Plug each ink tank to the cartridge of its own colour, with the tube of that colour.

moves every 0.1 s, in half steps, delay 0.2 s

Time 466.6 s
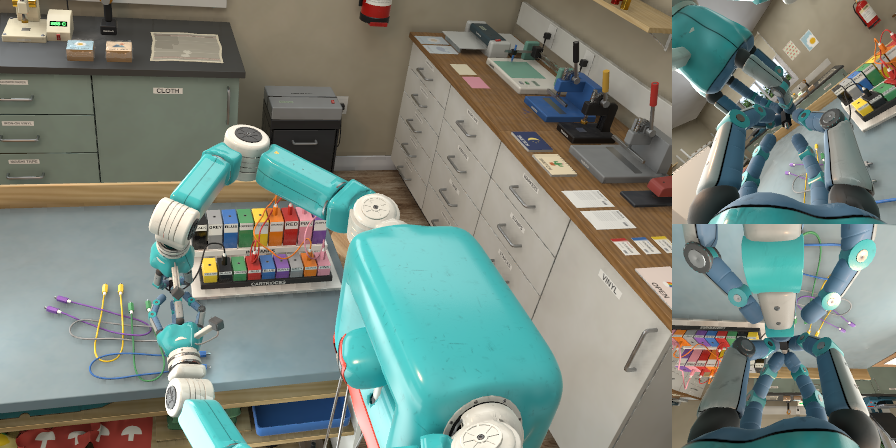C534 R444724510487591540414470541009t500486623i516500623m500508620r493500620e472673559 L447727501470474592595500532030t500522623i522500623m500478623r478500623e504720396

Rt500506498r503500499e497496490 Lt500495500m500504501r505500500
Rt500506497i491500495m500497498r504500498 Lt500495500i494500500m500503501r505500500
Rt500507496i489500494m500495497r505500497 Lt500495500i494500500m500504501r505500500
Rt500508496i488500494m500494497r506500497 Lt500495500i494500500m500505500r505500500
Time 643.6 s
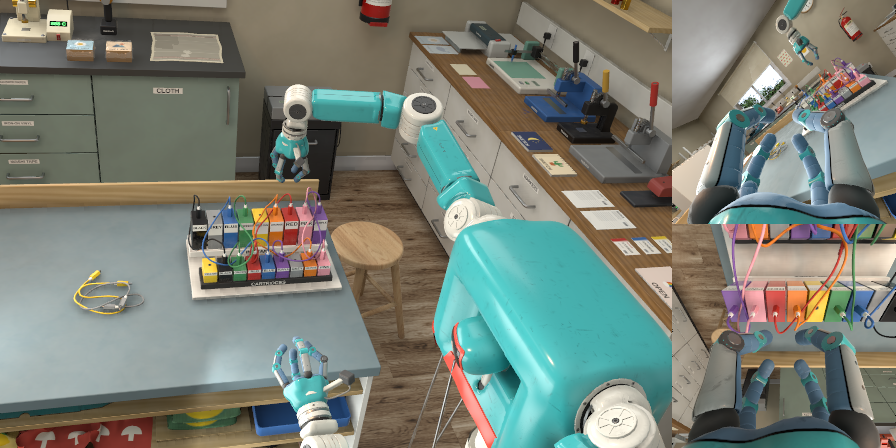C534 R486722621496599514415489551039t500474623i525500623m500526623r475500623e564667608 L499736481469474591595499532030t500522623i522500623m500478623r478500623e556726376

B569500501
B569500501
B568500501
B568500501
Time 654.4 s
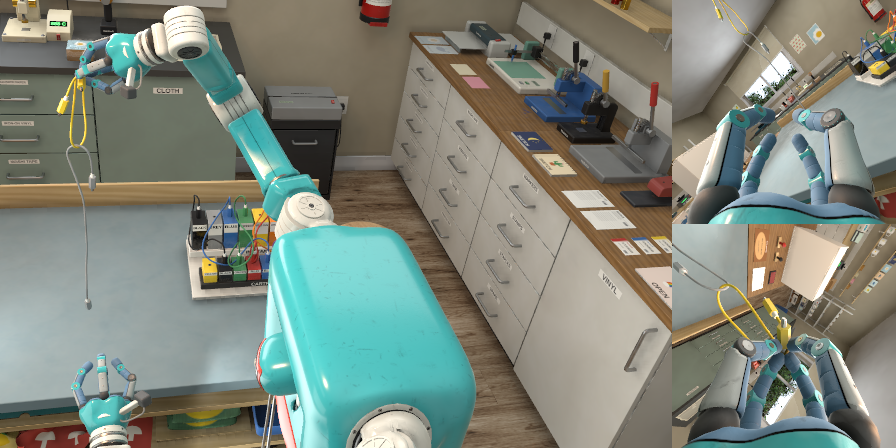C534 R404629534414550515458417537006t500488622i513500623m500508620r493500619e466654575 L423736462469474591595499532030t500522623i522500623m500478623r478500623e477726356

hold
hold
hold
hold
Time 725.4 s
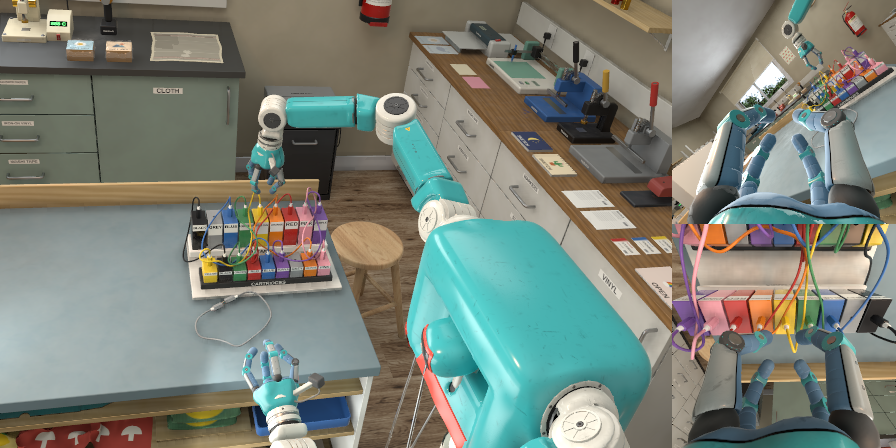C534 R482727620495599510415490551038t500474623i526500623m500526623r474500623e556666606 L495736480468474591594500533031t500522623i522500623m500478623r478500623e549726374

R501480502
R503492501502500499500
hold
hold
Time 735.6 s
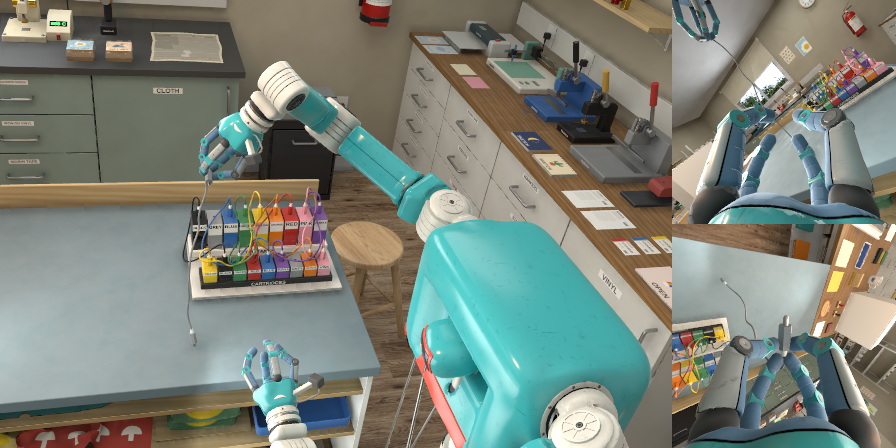C534 R460664522441581494426450546009t500486622i515500622m500508619r490500620e518662578 L495736480468474591594500533031t500522623i522500623m500478623r478500623e549726374

hold
R503498501
hold
R503500501
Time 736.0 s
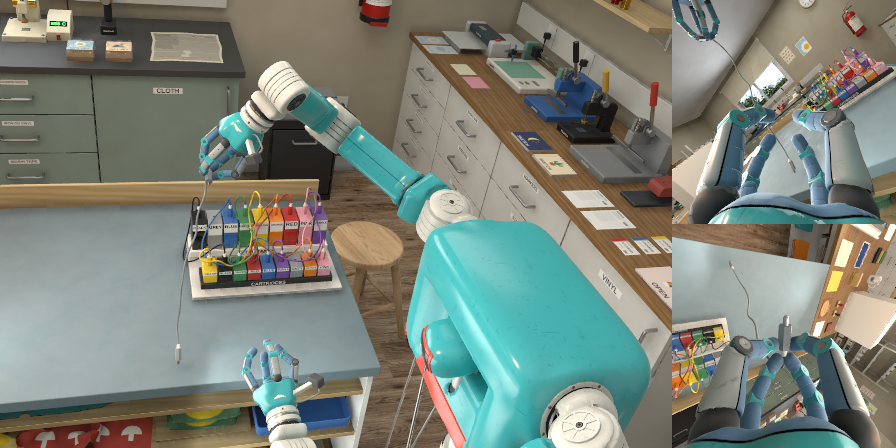C534 R461664522441581494426450545009t500486622i515500622m500508619r490500620e519662578 L495736480468474591594500533031t500522623i522500623m500478623r478500623e549726374

hold
hold
hold
hold
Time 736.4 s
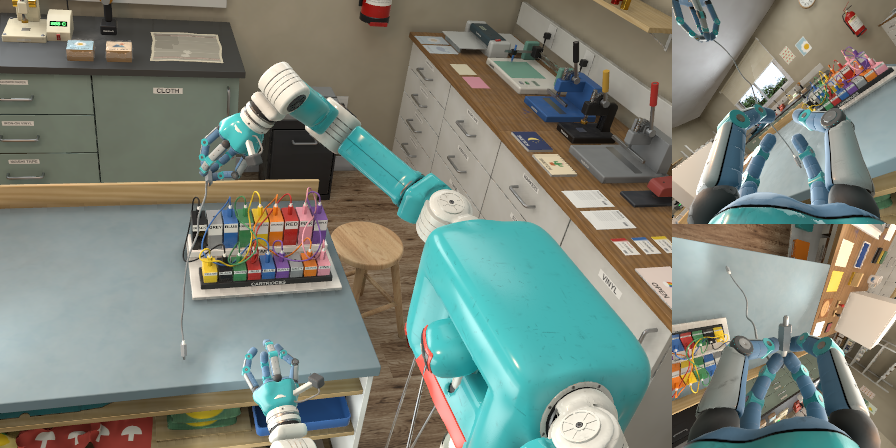C534 R461664522441581494426450545009t500486622i515500622m500508619r490500620e519662579 L495736480468474591594500533031t500522623i522500623m500478623r478500623e549726374

hold
hold
hold
hold
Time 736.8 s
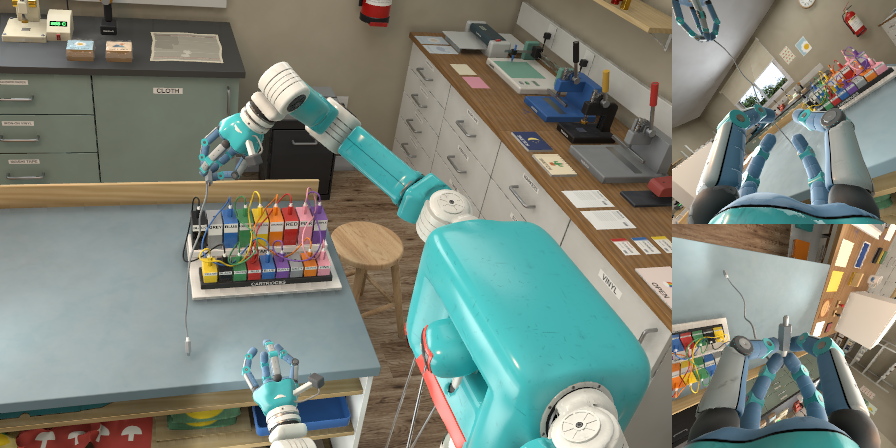C534 R461664522441581494426450545009t500486622i515500622m500508619r490500620e519662579 L495736480468474591594500533031t500522623i522500623m500478623r478500623e549726374

hold
hold
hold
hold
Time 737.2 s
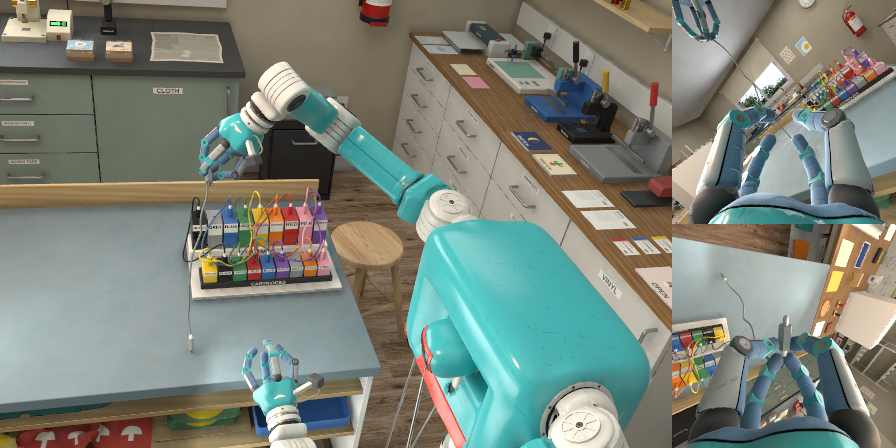C534 R461664522441581494426450545009t500486622i515500622m500508619r490500620e519662579 L495736480468474591594500533031t500522623i522500623m500478623r478500623e549726374

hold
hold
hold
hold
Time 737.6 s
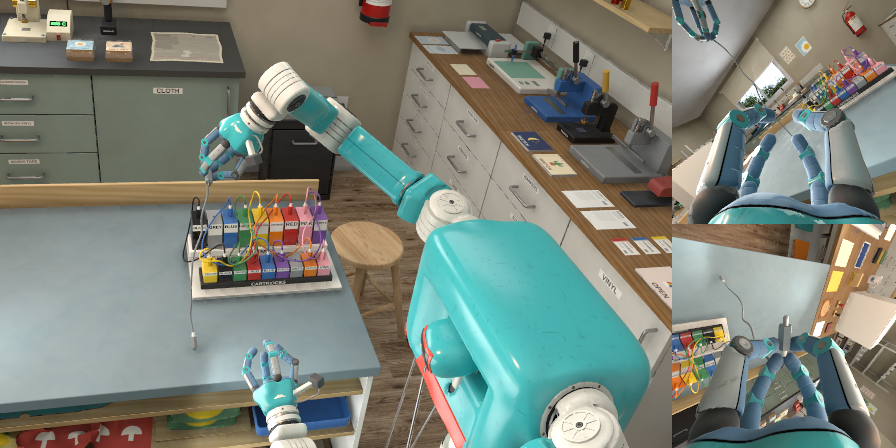C534 R461664522441581494426450545009t500486622i515500622m500508619r490500620e519662579 L495736480468474591594500533031t500522623i522500623m500478623r478500623e549726374

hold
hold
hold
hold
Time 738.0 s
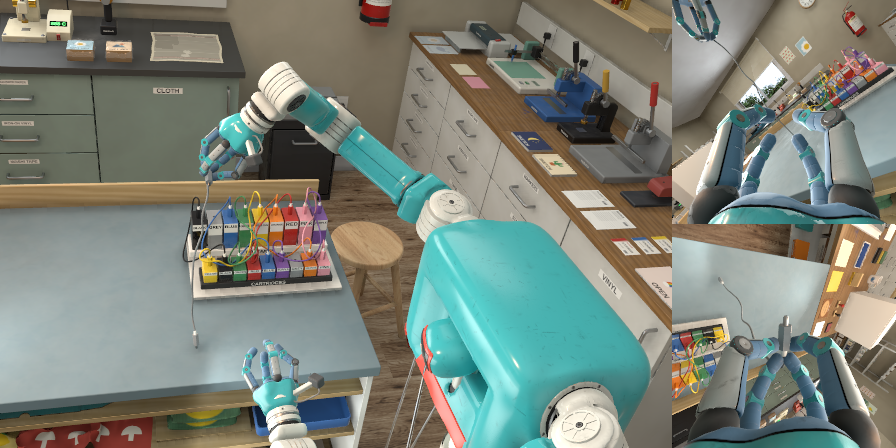C534 R461664522441581494426450545009t500486622i515500622m500508619r490500620e519662579 L495736480468474591594500533031t500522623i522500623m500478623r478500623e549726374

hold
B493500500
B478500499
B464500497
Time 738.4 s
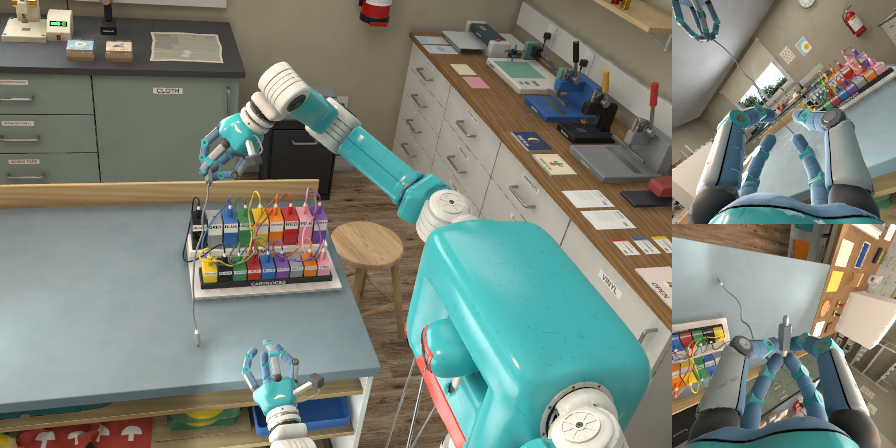C534 R462665522442581495426450545009t500486622i515500622m500508619r490500620e520662579 L496736480468474591594499533031t500522623i522500623m500478623r478500623e550726374

B457500496
B456500496
B464500496
B478500496
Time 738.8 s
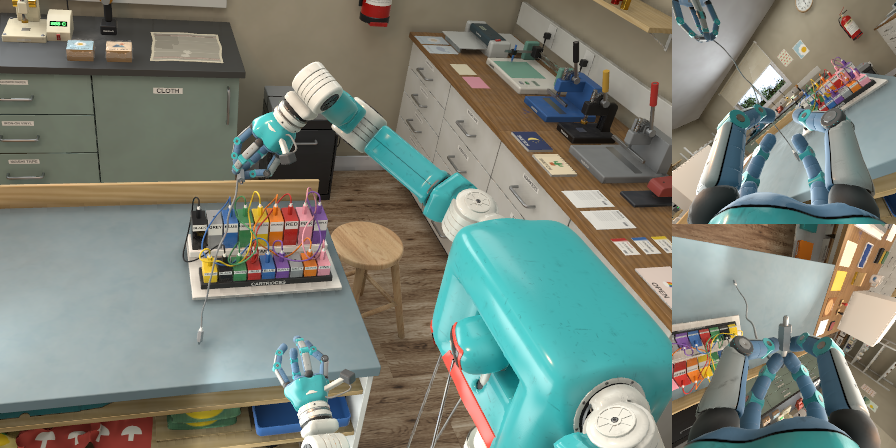C534 R482664528441581495427449546009t500486622i515500622m500508619r490500620e537662583 L515736485469474591595500533031t500522623i522500623m500478623r478500623e566726378

hold
hold
hold
hold
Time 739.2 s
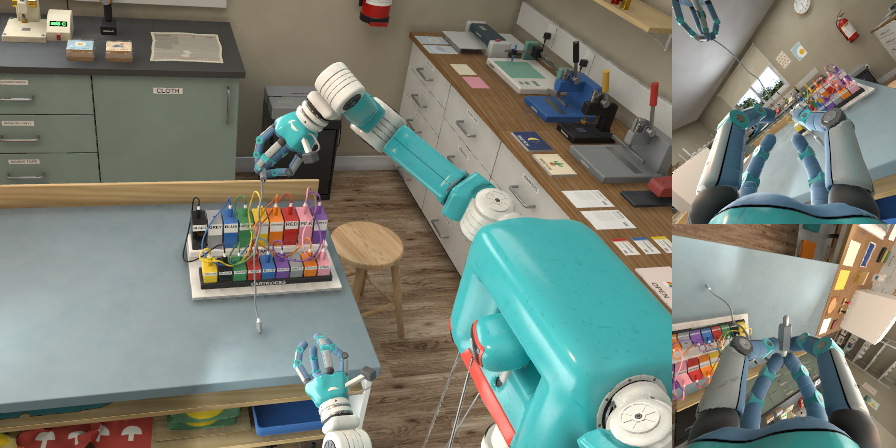C534 R484665529441581495427450546009t500486622i515500622m500508619r490500620e543662585 L518736486469474592595500532031t500522623i522500623m500478623r478500623e571726380

hold
hold
hold
hold
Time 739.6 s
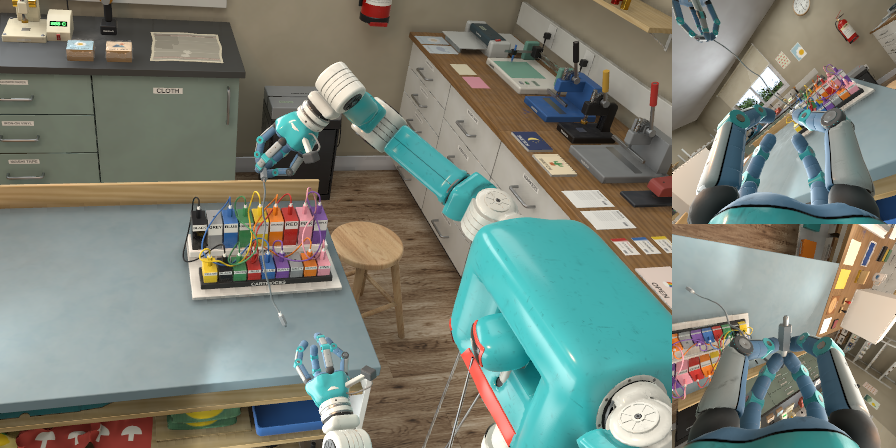C534 R485664530441581495427450546009t500486622i515500622m500508619r490500620e543662585 L518736487469474592595500532031t500522623i522500623m500478623r478500623e571726380

hold
B500500500
hold
R502498503
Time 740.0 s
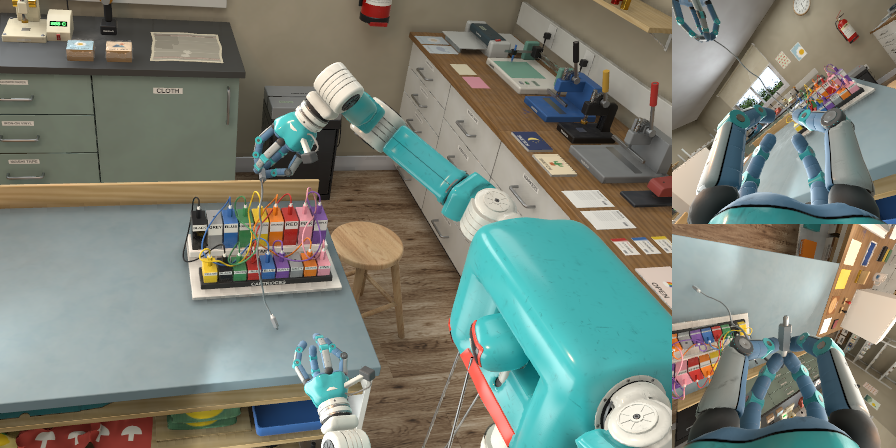C534 R485664529441581495427450546009t500486622i515500622m500508619r490500620e543662585 L518736487469474592595500532031t500522623i522500623m500478623r478500623e571726380

R500500521503500501500
R500508541506502499500
R513540548507502492500
R530574541505502485500 L500496504
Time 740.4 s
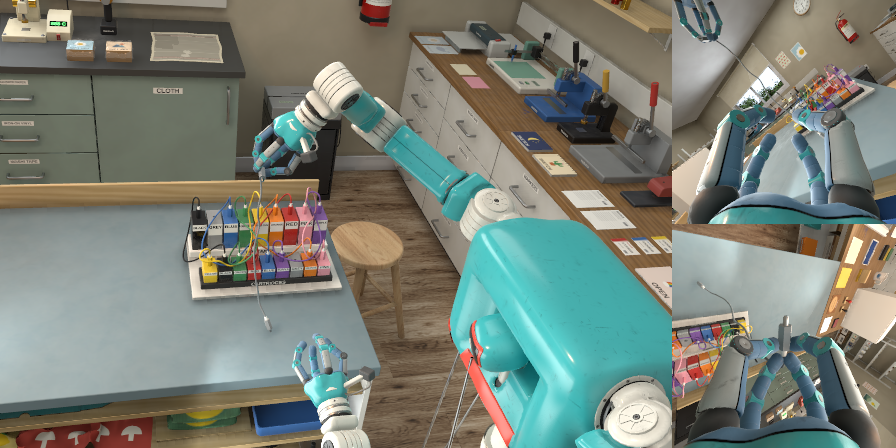C534 R484666534441581497427449545009t500486622i515500622m500508619r490500620e545663588 L518736487469474592595500532031t500522623i522500623m500478623r478500623e571726380

R538594527505502481500 L496492521
R541602516505502476500 L488484544
R538606506509502472500 L477476573
R533610502516504468500 L469470596
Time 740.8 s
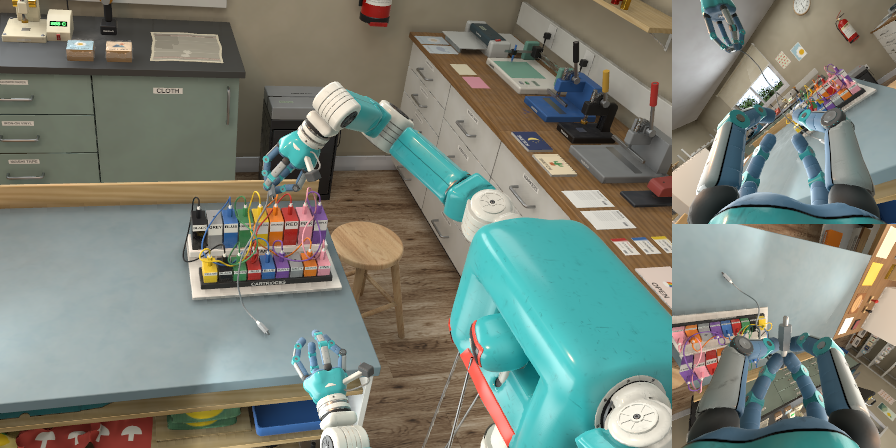C534 R492685540453588502421457545009t500486622i515500622m500508619r490500620e551669596 L517735491469474592595500532031t500522623i522500623m500478623r478500623e569726384

R528608496520506463500e472524479 L469470596
R526606490522506462500e466514469 L474472584
R527594482521504465500e467506466 L481476564
R525578479516504472500e468504463 L488484544
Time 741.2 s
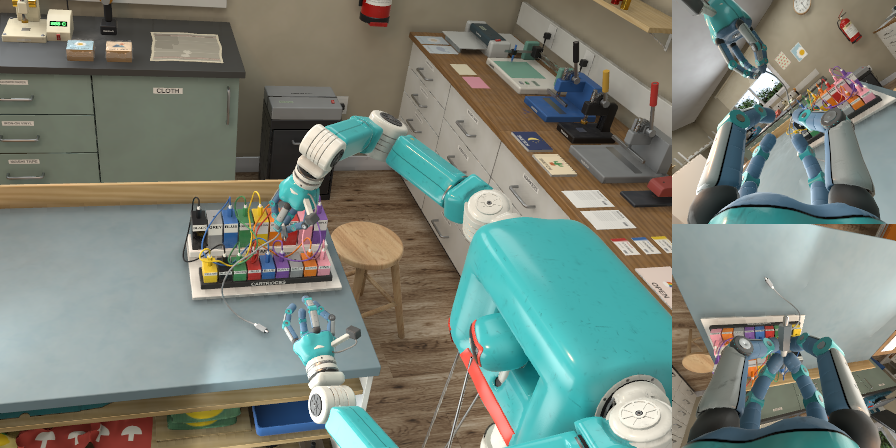C534 R498710540478596516414473543009t500486622i515500622m500508619r490500620e546674593 L510729511470474592595500531031t500522623i522500623m500478623r478500623e565722404

R519548473509504483500e476496470 L494490522
R513518470e483496478
R510502481e490500487
R506498494e498500497
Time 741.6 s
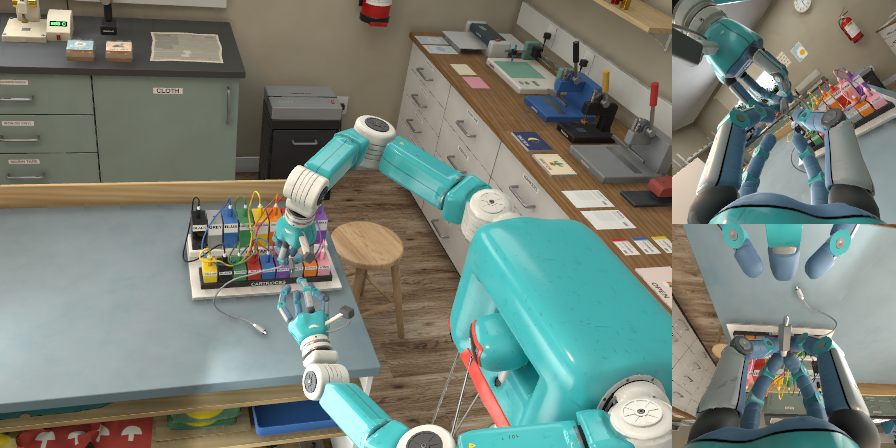C534 R503722534492597524411482543009t500486622i515500622m500508619r490500620e541674586 L508727517469474592595499532031t500522623i522500623m500478623r478500623e564720411

R503498501
hold
hold
L503498501
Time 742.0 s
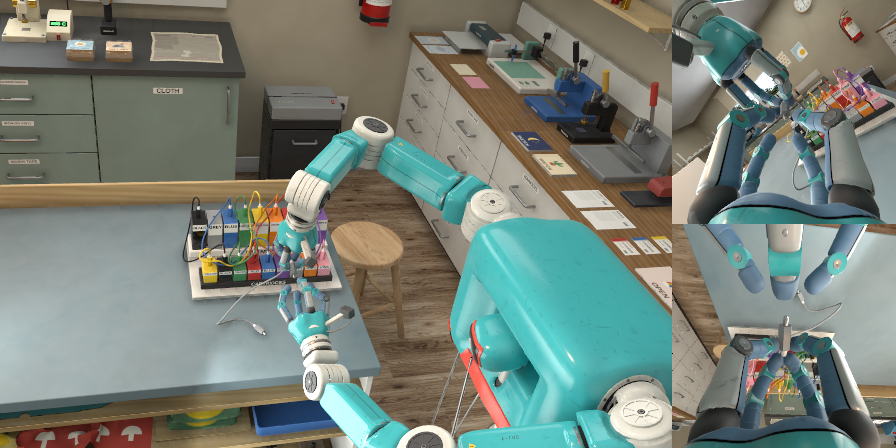C534 R503722534492597524411482543009t500486622i515500622m500508619r490500619e540674586 L508727517469474592595499532031t500522623i522500623m500478623r478500623e564720411

R501496502
hold
hold
R502496499
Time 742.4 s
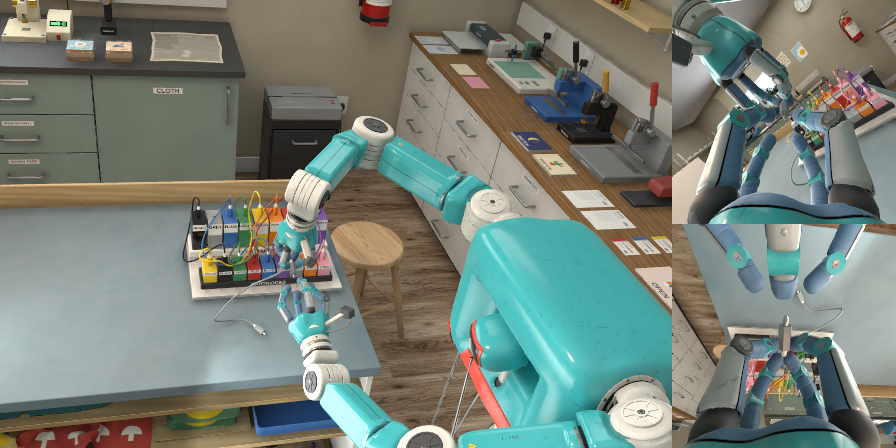C534 R503722534492597524412482543009t500486622i515500622m500508619r491500619e540674586 L508727517469474592595500532031t500522623i522500623m500478623r478500623e564720411

R502498496497498499500
R509502479485496495500 L502496499499500503500
R514506464476494491500
R515508462484496493500 L500498500
R513508467
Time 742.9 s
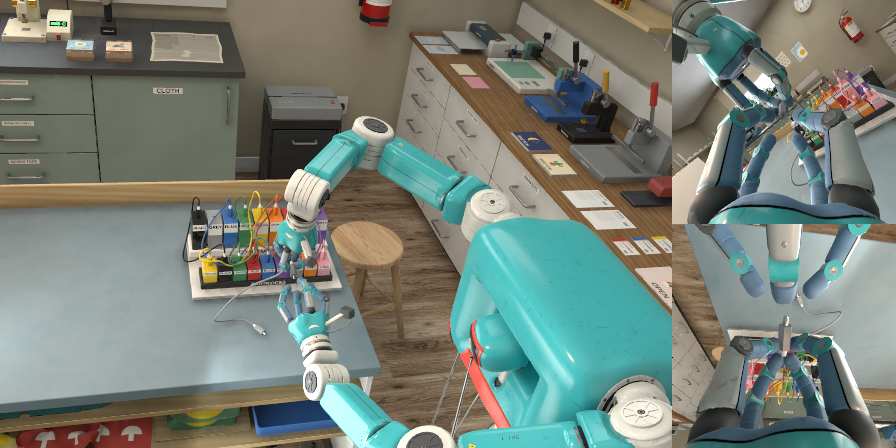C534 R504723530494598517410487542009t500486622i515500622m500508619r491500619e540675586 L508727517469474592595501532031t500522623i522500623m500478623r478500623e564720411

R511504475
R506502487498500501500 Lt500496501i495500500m500505500r505500500
R504500495
Lt500496500i495500500m500505500r505500500
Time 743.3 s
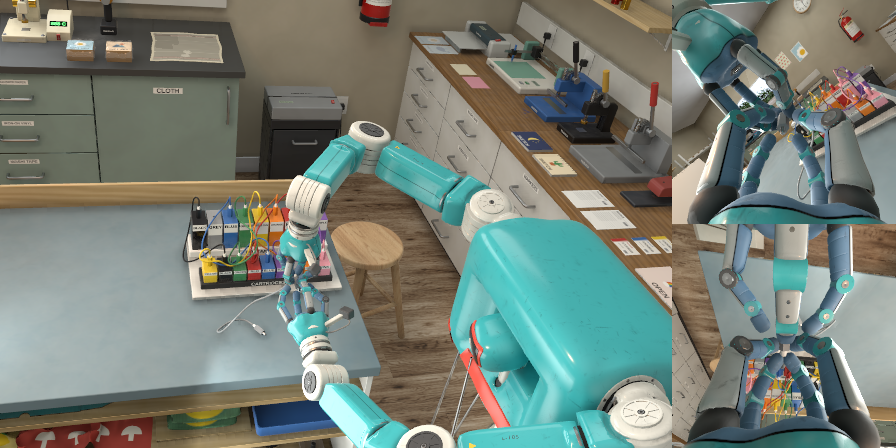C534 R506725524496599512409491542009t500486622i515500622m500508619r491500619e538676584 L508727517470474592595501532029t500521623i521500623m500479623r479500623e564720411

R502496499 Lt500494500i494500500m500500499r505500500
Lt500494500i495500500r505500500
Lt500495500i494500500r505500500
Lt500494500i494500500r505500500
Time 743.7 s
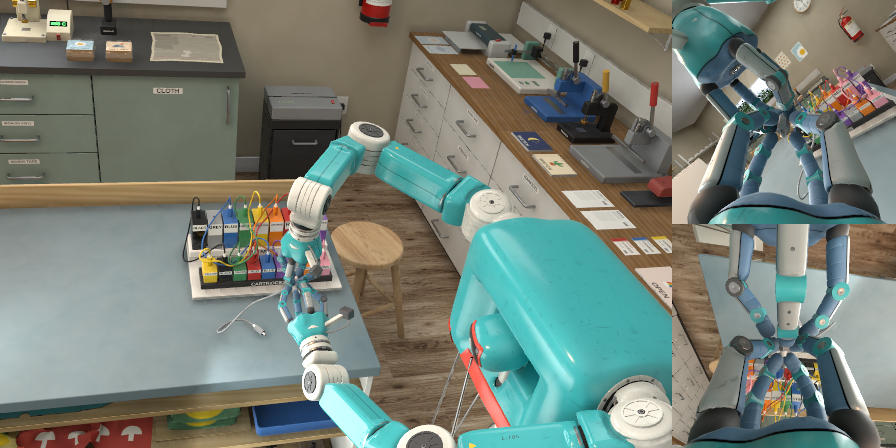C534 R506725523496599512409491542009t500486622i515500622m500508619r491500619e538676584 L508727517469474592595501532021t500515623i515500624m500481623r484500623e564720411

Lt500494500i499500500r505500500
Lt500500499i500500499r506500500
Lt500501499m500499501r504500500
Lt500493497i489500495m500506498r506500496
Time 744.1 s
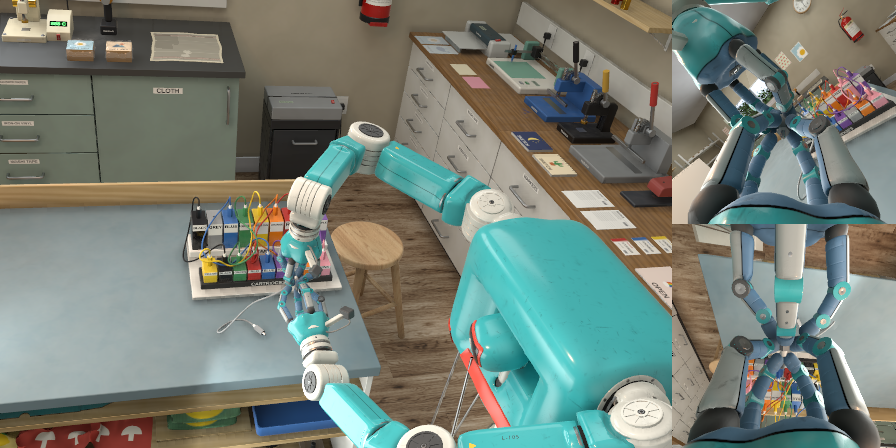C534 R506725524496599512409491542009t500486622i515500622m500508619r490500620e538676584 L508727517470474592595501532018t500511624i514500624m500480623r489500624e564720411

Lt500489495i484500492m500511495r511500492
Rt500509496m500493496r509500496 Lt500489495i483500492m500511495r512500492
Rt500505497i490500495m500498499r504500498 Li483500492r512500493
Rt500499500i499500499m500506502r495500502 Lt500490495i482500491m500505498r512500493
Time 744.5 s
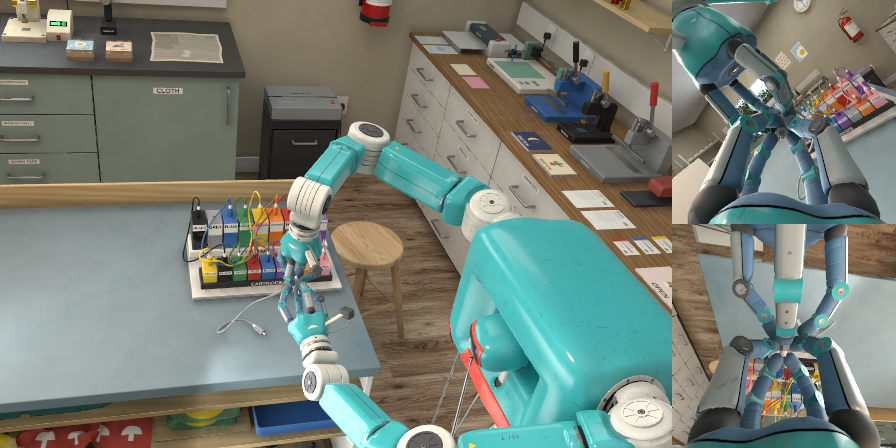C534 R506725523496599512410491542009t500485622i515500622m500508619r491500620e538676583 L508727517470474592595501532010t500509623i513500624m500485621r491500623e564720411

Rt500495501i504500501m500511504r490500503 Lm500505498r513500493
Rt500495501i505500501m500512504r490500503
Rt500495501r492500503 Lt500490494i481500489m500507497r514500492
R503498501496500498500t500495500i506500500m500507501r493500501 Lt500488493i479500488m500508496r515500491
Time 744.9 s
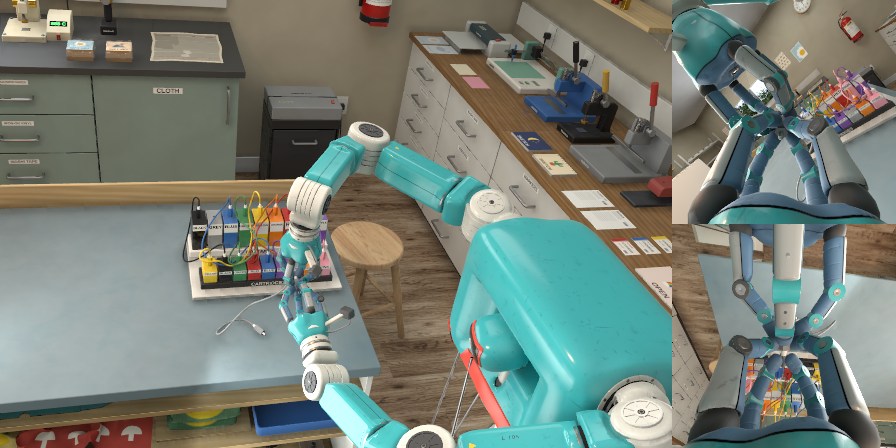C534 R506725524496599512410491542022t500481623i519500623m500517623r483500622e538676583 L508727517470474592595501532008t500509623i513500624m500487620r491500623e564720411

R500496504483500494500i506500500m500504500r496500500
R497496511464502488500t500498500i506500500 Li480500488
R497498520444504479500i503500500
R497498523431502475500i499500500 L504496502
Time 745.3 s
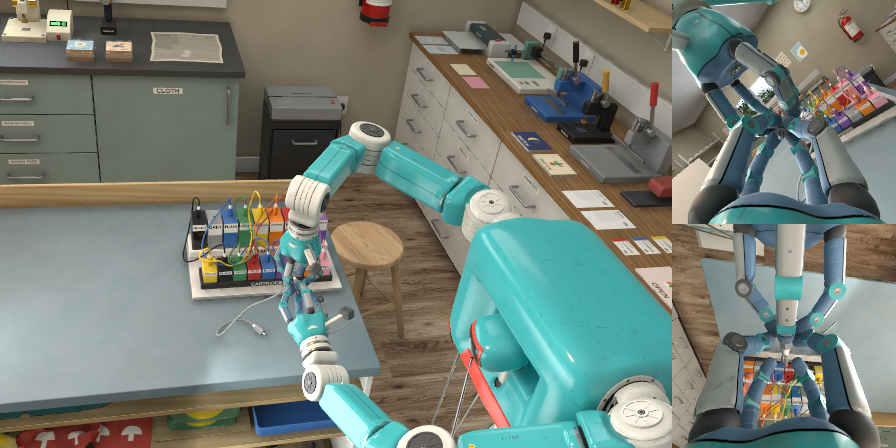C534 R506725524500600503409498542032t500477623i523500623m500523623r478500623e542677588 L508727517469474592595501532008t500508623i512500624m500487620r491500622e564720411

R495498519423502474500
R495500512423502474500
R498502505423502474500
R500506500424502476500
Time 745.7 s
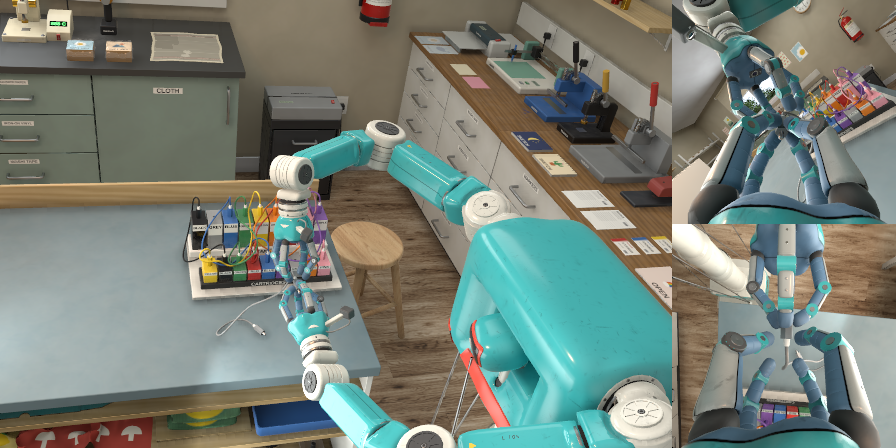C534 R505724527517587453413536535033t500477623i524500623m500523623r477500623e553684600 L508727517469474592595501532008t500508623i512500624m500487620r491500622e564720411

R502508495427500477500
R504508491434500478500 Lm499508496r514500492
R507506484452500484500e507578492
R510504481472500491500t500505500i495500500m500495500r505500500e506566490
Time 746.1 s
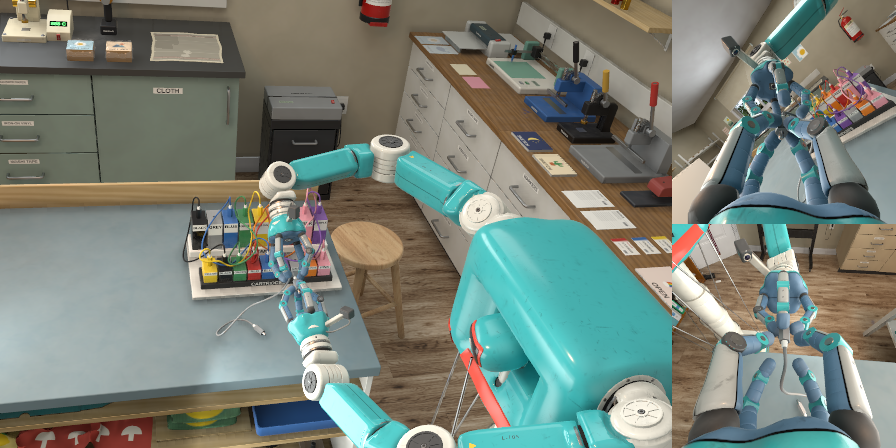C534 R505726525529539413424565504033t500477623i523500623m500523623r477500623e556698602 L508727517469474592595501532008t500508623i512500624m500487620r491500623e564720411

R509502488488500495500
Rt500505500i495500500m500495500r505500500
R502498499t500505500i495500500m500494500r505500500
Rt500505500i495500500m500494500r505500500
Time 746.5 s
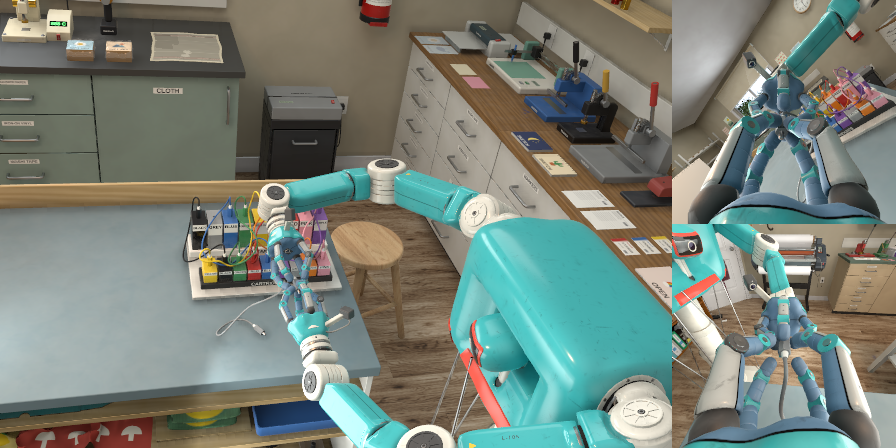C534 R506726523530526408427568495025t500481623i520500623m500520623r481500623e557706601 L508727517469474592595501532008t500508623i512500624m500487620r491500623e564720411

Rt500505500i494500500m500494500r505500500
Rt500505500i494500500m500494500r505500500 Li479500488m499508496r513500493
Rt500505500i494500500m500494500r505500500 Lm499508496
Rt500505500i499500500m500494500r505500500 Lm499508496
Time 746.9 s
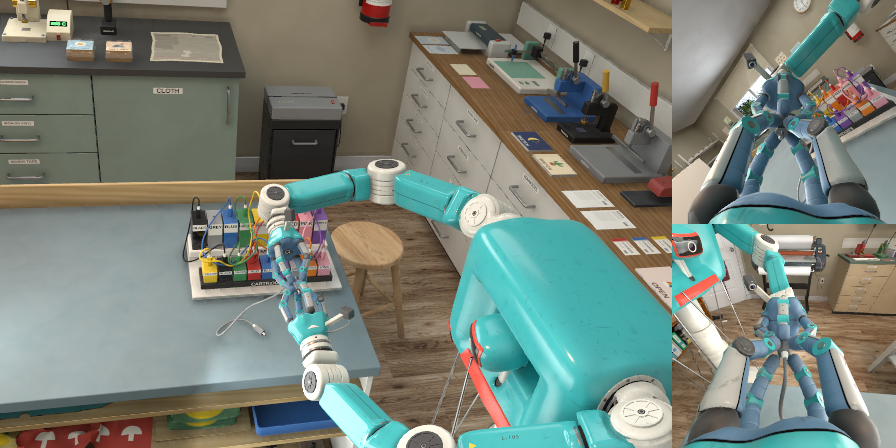C534 R506726523530526408427569496013t500487623i514500624m500514624r486500623e557706601 L508727517470474592595501532008t500508623i512500624m500487620r491500623e564720411

Rt500500499i500500499m500498499r506500500 Lm498508496
Rt500505497i491500496m500493496r506500497 Lm498508496
Rt500509495i485500492m500487492r511500493 Lm498508496
Rt500510495i484500492m500487492r511500492 Li479501487m498508496
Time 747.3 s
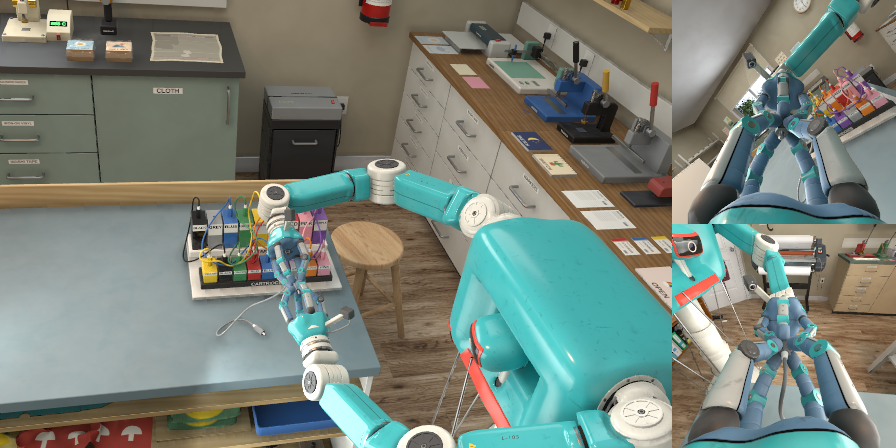C534 R506726523530526408427568496009t500488624i514500624m500511624r489500624e557706601 L508727517470474592595501532008t500508623i512500624m500487620r491500623e564720411

Rr511500493 Lm498508496
Ri486500493 Lt499488493m498508496r513501493
Rm500488494 Lt499488493m498508496r513501493
Lt499488493i479501487m498508496r513501493
